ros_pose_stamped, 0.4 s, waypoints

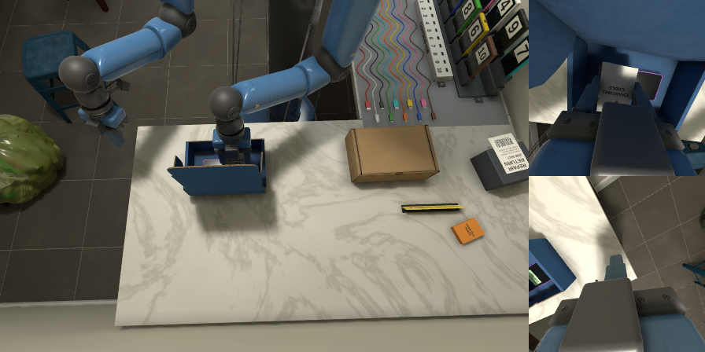R 531 -206 126, 25 7 -97, 25 -97 0, 0. L 409 100 80, 23 15 -96, 53 -85 -1, 57. Base. Camera 617 321 857, -26 -16 -95, -50 87 -1
right_pose: {position: {x: 0.5308, y: -0.2060, z: 0.1260}, orientation: {x: -0.984, y: -0.122, z: -0.130, w: 0.018}}
right_gripper: {position: 0.0000}
left_pose: {position: {x: 0.4092, y: 0.1003, z: 0.0797}, orientation: {x: -0.952, y: -0.275, z: -0.132, w: 0.041}}
left_gripper: {position: 0.0569}
base: {forward: 0.0000, left: 0.0000, turn_left: 0.000}

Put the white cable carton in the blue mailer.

right_pose: {position: {x: 0.5306, y: -0.2060, z: 0.1261}, orientation: {x: -0.984, y: -0.122, z: -0.130, w: 0.018}}
left_pose: {position: {x: 0.4087, y: 0.1013, z: 0.0412}, orientation: {x: -0.952, y: -0.274, z: -0.133, w: 0.040}}
left_gripper: {position: 0.0536}
base: {forward: 0.0000, left: 0.0001, turn_left: 0.000}
